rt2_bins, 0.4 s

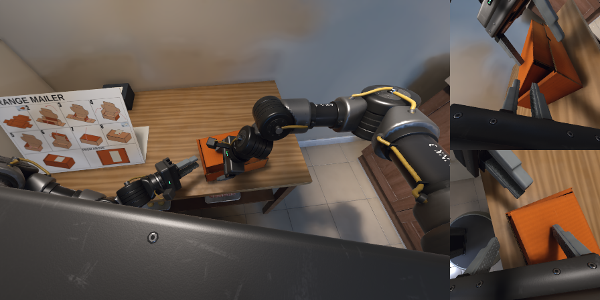R 384 67 908, 8 45 -89, 96 21 20, 94. L 375 155 910, 72 -66 -20, -33 -9 -94, 19. Base. Head 8 60. Camera 116 9 1482, 49 7 -87, 14 -99 0

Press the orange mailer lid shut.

0 124 127 112 126 138 128 37 128 128 128 128 128 128 210 128 128 128 128 128
